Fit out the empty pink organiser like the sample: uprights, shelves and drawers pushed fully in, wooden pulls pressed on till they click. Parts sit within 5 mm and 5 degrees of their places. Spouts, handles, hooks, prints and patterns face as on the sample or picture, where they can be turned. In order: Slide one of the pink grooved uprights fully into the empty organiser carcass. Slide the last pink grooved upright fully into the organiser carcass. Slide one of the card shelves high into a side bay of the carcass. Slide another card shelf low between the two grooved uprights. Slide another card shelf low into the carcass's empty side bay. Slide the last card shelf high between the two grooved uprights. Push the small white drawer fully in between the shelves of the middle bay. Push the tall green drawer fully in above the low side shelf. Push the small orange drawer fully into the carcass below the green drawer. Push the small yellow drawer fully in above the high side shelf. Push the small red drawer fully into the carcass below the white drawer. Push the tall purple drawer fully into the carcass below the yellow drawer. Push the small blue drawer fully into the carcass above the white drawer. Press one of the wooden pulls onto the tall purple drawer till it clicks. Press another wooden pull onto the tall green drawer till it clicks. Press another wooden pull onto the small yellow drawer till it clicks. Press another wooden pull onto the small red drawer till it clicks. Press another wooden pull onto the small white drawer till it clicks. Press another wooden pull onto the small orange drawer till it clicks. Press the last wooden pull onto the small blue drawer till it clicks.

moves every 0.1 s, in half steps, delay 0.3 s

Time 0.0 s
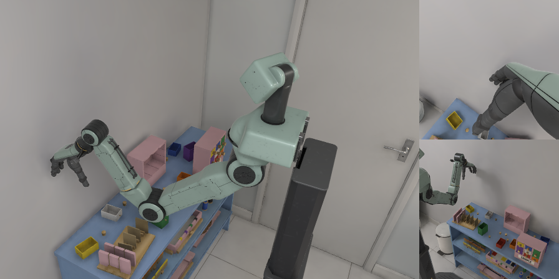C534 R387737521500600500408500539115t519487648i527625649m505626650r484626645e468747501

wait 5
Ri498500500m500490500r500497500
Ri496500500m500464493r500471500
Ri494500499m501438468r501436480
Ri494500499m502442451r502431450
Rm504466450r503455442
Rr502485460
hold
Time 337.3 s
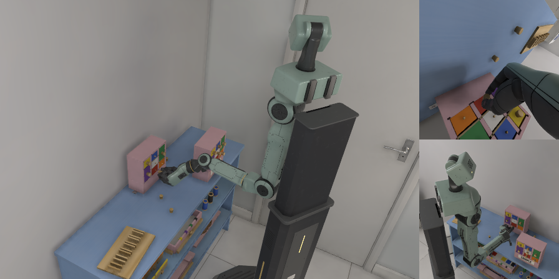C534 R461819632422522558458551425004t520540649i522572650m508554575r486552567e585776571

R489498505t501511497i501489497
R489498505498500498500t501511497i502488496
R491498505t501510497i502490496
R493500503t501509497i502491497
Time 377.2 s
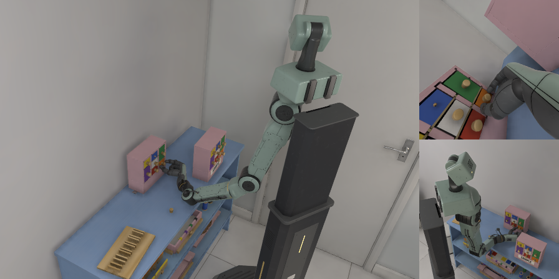C534 R464820649412500547547500588018t520530648i520583650m508552589r487549579e567774576

R537498495492512513500
R527498506485518520500
R518500513483522522500
R514498516483522522500
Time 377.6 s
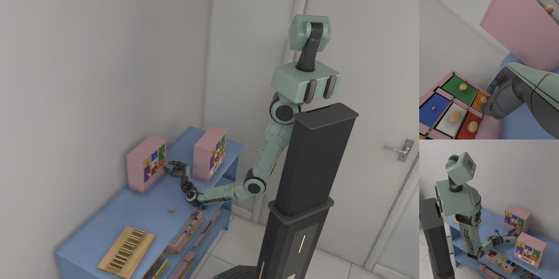C534 R472819647414498550550505586018t520530648i520582650m508552589r487549579e573775573

R510498516481522521500
R510496514481524521500
R511498510481524521500
R509500507481524521500
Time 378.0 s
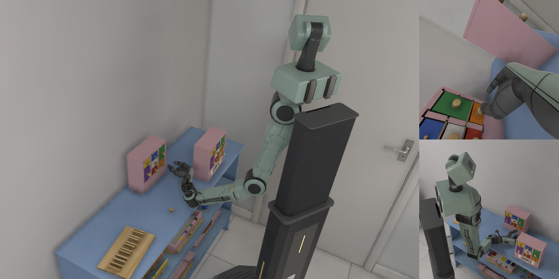C534 R476819650423492563560523577018t520530648i520582650m508552589r487549579e570774574

R507500505481524521500
R508500503481522521500
R510500503481522521500
R512502502481524521500
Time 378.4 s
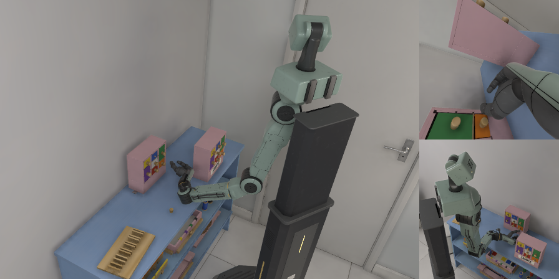C534 R479818653437491577567544560018t520530648i520582650m508552589r487549579e565774574

R510504499481524521500
R508504499481524519500
R510504497481524519500
R510504497481524521500
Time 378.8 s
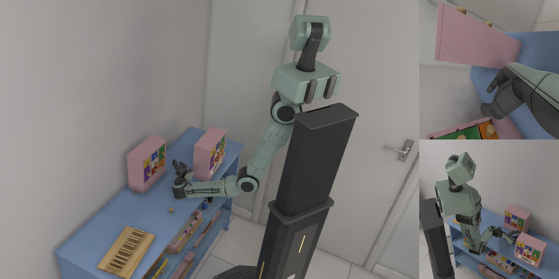C534 R482819654453493588567562540018t520530648i520582650m508552589r487549579e562773575

R510504497481524521500
R511504495481524519500
R513504494481522519500
R513504494481522521500
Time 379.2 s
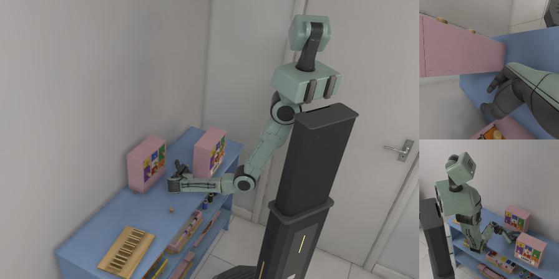C534 R485820653470501596561577518018t520530648i520582650m508552589r487549579e559772576

R513502492479524519500
R513502492479524519500
R515502492481524519500
R516502488481526519500
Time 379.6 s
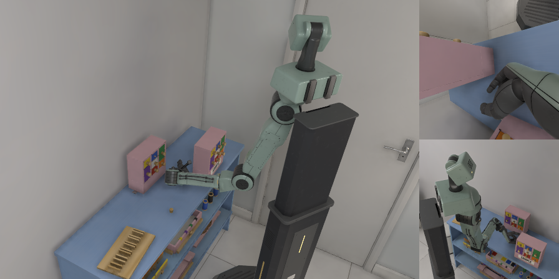C534 R489822652487512598549587496018t520530648i520582650m508552589r487549579e558772577

R516502486479526517500
R514500484479524517500
R511500481479524517500
R509502479479526517500
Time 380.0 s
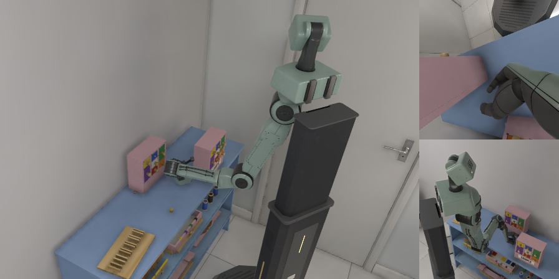C534 R493823649503526597533591475018t520530648i520582650m508552589r487549579e558771578

R504502474479526517500
R500500472479526517500
R499500467479526517500
R495500467480526515500
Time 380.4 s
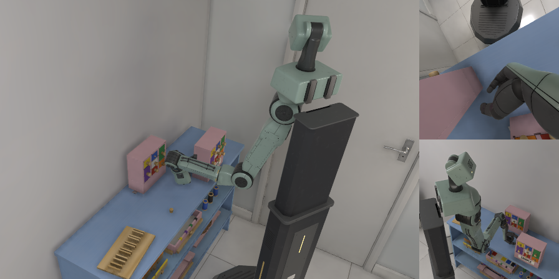C534 R495824644516542589514589456018t520530648i520582650m508552589r487549579e558771580

R493502465480524515500
R491500464478524515500
R491500462478526515500
R487500462478526515500
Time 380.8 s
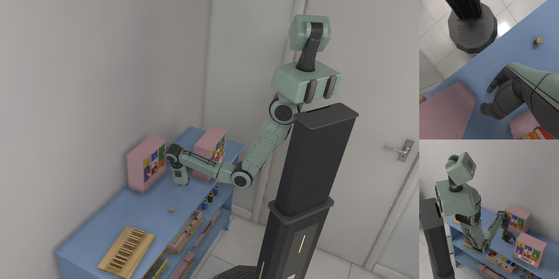C534 R495825636526558577493581442018t520530648i520582650m508552589r487549579e558771581

R490502460478526515500
R488502460478526515500
R486500460478526515500
R486500460478526515500
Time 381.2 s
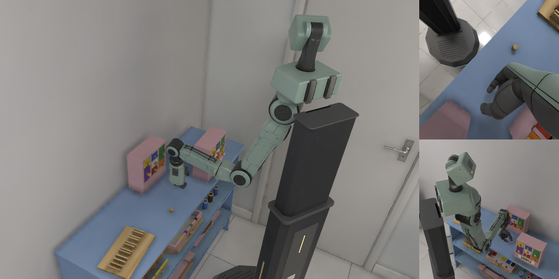C534 R493825627532573561472568433018t520530648i520582650m508552589r487549579e558771582

R486500460476526513500
R486500458476526513500
R484500457478526515500
R484500459478526515500
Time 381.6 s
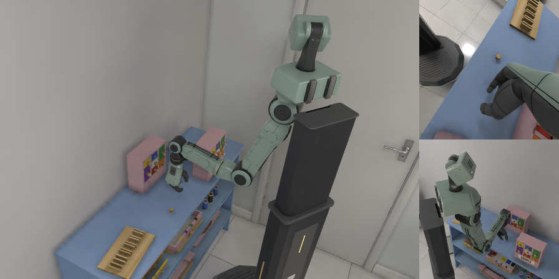C534 R490826617533585541451552430018t520530648i520582650m508552589r487549579e559771582

R486500460476526513500
R483498461476526513500
R481498461478526513500
R483498461478526513500
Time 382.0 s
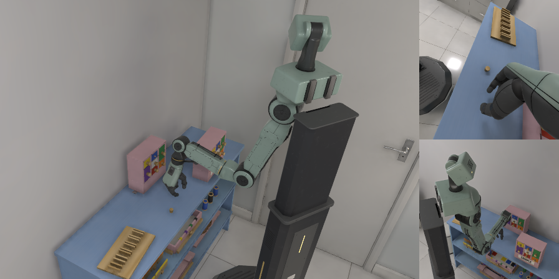C534 R486826606529594519432534435018t520530648i520582650m508552589r487549579e563772582

R483496463476526513500
R483496467476526513500
R482496471478524511500
R483496475482522510500
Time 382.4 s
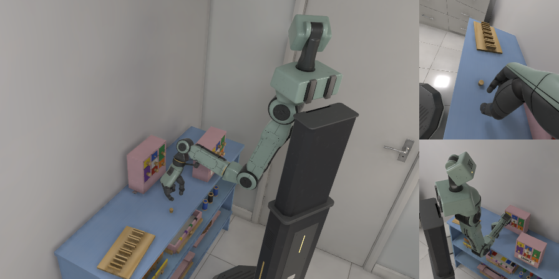C534 R481826597522598497418517445018t520530648i520582650m508552589r487549579e568774580

R488502482487516508500
R494504489491510505500
hold
hold
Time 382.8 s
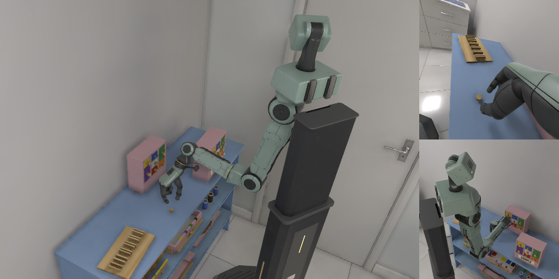C534 R477825590512597479409503459018t520530648i520582650m508552589r487549579e572774578

R500502500
hold
hold
R500506498
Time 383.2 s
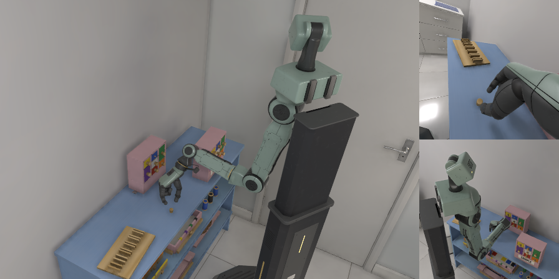C534 R476825589510597476407500462018t520530648i520582650m508552589r487549579e572775578

R503516494
R505530493
R505536491500500502500
R503534490
